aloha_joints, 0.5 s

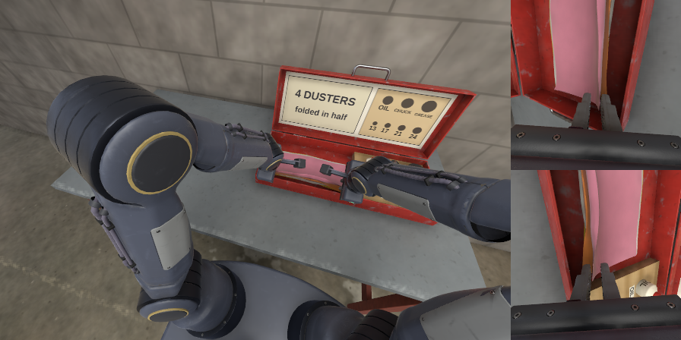R joints -48 20 -36 121 -40 21 -45, 465 -148 55, 50 0 -87, 87 1 50, 14. L joints -62 29 -44 118 -26 21 -47, 465 91 56, 50 0 -87, -87 0 -50, 14. Torso joints 384. Base. Camera 44 21 591, 59 18 -79, 29 -96 0
[-1.076, 0.501, -0.766, 2.067, -0.457, 0.365, -0.829, 0.13, -0.832, 0.356, -0.628, 2.120, -0.694, 0.367, -0.782, 0.13, 0.384, 0.000, 0.000, 0.000]

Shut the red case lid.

[-1.059, 0.359, -0.684, 1.961, -0.398, 0.681, -0.927, 0.24, -0.811, 0.236, -0.515, 2.004, -0.528, 0.694, -0.949, 0.23, 0.384, 0.000, 0.000, 0.000]
